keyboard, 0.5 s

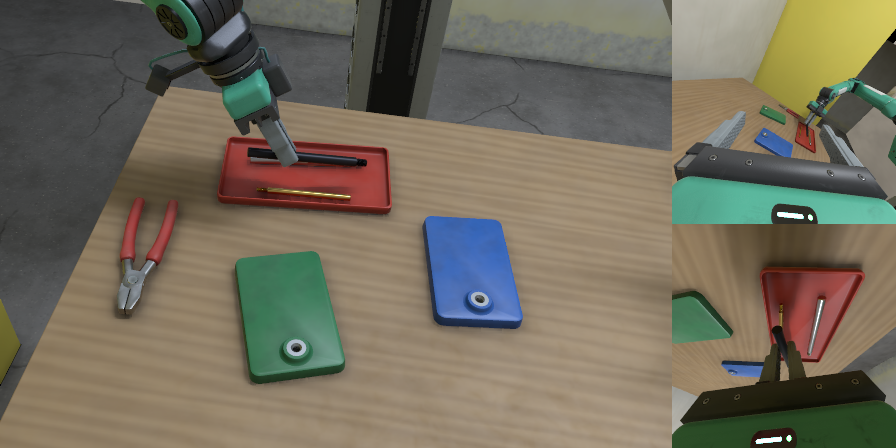R -17 544 644, 46 89 -6, -14 14 98, 11. L 452 374 490, -98 7 -18, -19 -32 93, 110. Camera 613, 6 72 69, 100 -8 0

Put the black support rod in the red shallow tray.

R> a1 f10 w25 i8 e8 l6 x11
